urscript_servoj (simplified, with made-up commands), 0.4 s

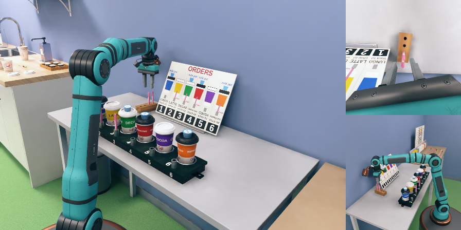R joints -50 11 82 0 87 12, 517 546 147, 0 -1 -100, -61 79 0, 35. Base. Camera 60 -871 572, 37 85 -37, 92 -39 2
servoj([-0.8757, 0.1945, 1.4398, -0.0032, 1.5111, 0.2136])
rq_move(173)
set_base([0.000, 0.000, 0.0000])

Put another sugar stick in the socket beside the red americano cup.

servoj([-0.8758, 0.1998, 1.4487, -0.0032, 1.4897, 0.2122])
